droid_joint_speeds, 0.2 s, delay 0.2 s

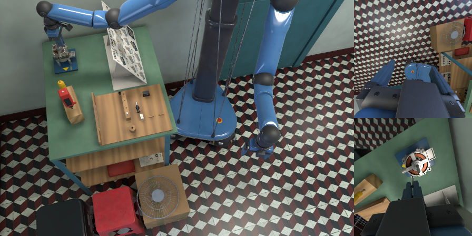R joints 83 49 55 0 -103 0, 159 -824 188, 0 0 -100, -99 -13 0, 8. L joints 2 28 81 0 -109 -2, 594 231 130, 0 0 -100, 0 -100 0, 94. Torso joints 742. Base. Camera 1103 -108 1356, -46 -3 -89, -15 99 4

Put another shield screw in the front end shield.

[0.00, -0.04, -0.05, 0.00, 0.09, 0.00, 1.00, 0.00, 0.00, 0.00, 0.00, 0.00, 0.00, 0.00, 0.000, 0.000, 0.000, 0.00]
